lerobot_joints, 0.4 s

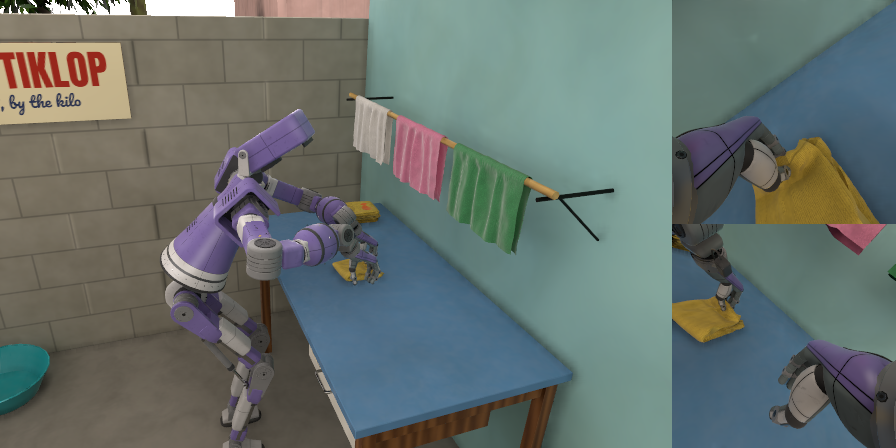R joints 70 93 -45 131 74 -51 26, 426 -301 943, 0 0 -100, 94 33 -1, 34, tips 15 23 125, 21 71 126, 4 72 126, -13 72 122. L joints 90 18 -75 101 29 -95 81, 532 -12 843, -4 -1 -100, -99 -15 4, 0, tips 14 -46 121, 19 -60 125, 4 -58 125, -12 -55 122. Torso joints 390. Base. Camera 4 -1684 1804, 21 88 -42, 98 -22 3
{"right_j1.pos": 69.9, "right_j2.pos": 93.3, "right_j3.pos": -44.8, "right_j4.pos": 130.9, "right_j5.pos": 74.0, "right_j6.pos": -51.1, "right_j7.pos": 25.5, "right_grip.pos": 35, "right_thumb_x.pos": 15.1, "right_thumb_y.pos": 22.6, "right_thumb_z.pos": 124.5, "right_index_x.pos": 21.0, "right_index_y.pos": 70.9, "right_index_z.pos": 125.6, "right_middle_x.pos": 3.9, "right_middle_y.pos": 71.8, "right_middle_z.pos": 125.7, "right_ring_x.pos": -12.8, "right_ring_y.pos": 71.6, "right_ring_z.pos": 121.9, "left_j1.pos": 90.0, "left_j2.pos": 18.0, "left_j3.pos": -75.1, "left_j4.pos": 100.7, "left_j5.pos": 28.5, "left_j6.pos": -95.0, "left_j7.pos": 81.2, "left_grip.pos": 0, "left_thumb_x.pos": 14.5, "left_thumb_y.pos": -45.9, "left_thumb_z.pos": 121.2, "left_index_x.pos": 19.5, "left_index_y.pos": -60.4, "left_index_z.pos": 125.3, "left_middle_x.pos": 3.8, "left_middle_y.pos": -58.3, "left_middle_z.pos": 124.8, "left_ring_x.pos": -12.1, "left_ring_y.pos": -54.5, "left_ring_z.pos": 122.0, "t1.pos": 390.0, "forward.pos": 0.0, "left.pos": 0.0, "turn_left.pos": 0.0}

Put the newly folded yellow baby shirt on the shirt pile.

{"right_j1.pos": 69.9, "right_j2.pos": 93.3, "right_j3.pos": -44.8, "right_j4.pos": 130.9, "right_j5.pos": 74.0, "right_j6.pos": -51.1, "right_j7.pos": 25.5, "right_grip.pos": 35, "right_thumb_x.pos": 15.4, "right_thumb_y.pos": 23.2, "right_thumb_z.pos": 124.5, "right_index_x.pos": 20.9, "right_index_y.pos": 70.9, "right_index_z.pos": 125.6, "right_middle_x.pos": 3.9, "right_middle_y.pos": 71.9, "right_middle_z.pos": 125.7, "right_ring_x.pos": -12.8, "right_ring_y.pos": 71.7, "right_ring_z.pos": 121.9, "left_j1.pos": 89.8, "left_j2.pos": 17.7, "left_j3.pos": -75.2, "left_j4.pos": 100.1, "left_j5.pos": 28.6, "left_j6.pos": -94.8, "left_j7.pos": 81.0, "left_grip.pos": 47, "left_thumb_x.pos": 14.7, "left_thumb_y.pos": -10.8, "left_thumb_z.pos": 124.3, "left_index_x.pos": 21.0, "left_index_y.pos": -80.6, "left_index_z.pos": 125.3, "left_middle_x.pos": 3.7, "left_middle_y.pos": -77.9, "left_middle_z.pos": 124.9, "left_ring_x.pos": -12.3, "left_ring_y.pos": -78.3, "left_ring_z.pos": 122.3, "t1.pos": 390.0, "forward.pos": -0.2, "left.pos": -0.2, "turn_left.pos": 0.0}
